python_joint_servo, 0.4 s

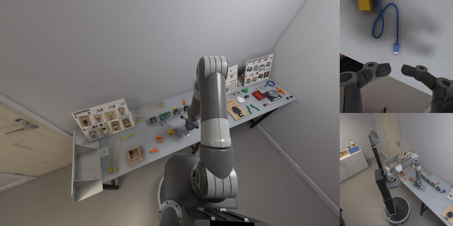R joints -3 55 -2 121 25 5 12, 470 5 95, 0 0 -100, 80 -60 0, 19, tips 0 -22 158, 30 124 157, 0 20 160, -30 125 157. Torso joints 987. Base. Camera 11 159 1044, 56 2 -83, 4 -100 0
arm.servo_j([-0.050, 0.966, -0.039, 2.105, 0.429, 0.086, 0.205])
arm.gripper.move(0.019)
arm.move_thumb(0.000, -0.022, 0.158)
arm.move_index(0.030, 0.124, 0.157)
arm.move_middle(0.000, 0.020, 0.160)
arm.move_ring(-0.030, 0.125, 0.157)
torso.move(0.987)
base.move(0.000, 0.000, 0.000)

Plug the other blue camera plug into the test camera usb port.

arm.servo_j([-0.064, 1.008, -0.037, 2.068, 0.446, 0.079, 0.224])
arm.gripper.move(0.018)
arm.move_index(0.030, 0.124, 0.158)
arm.move_middle(0.000, 0.019, 0.160)
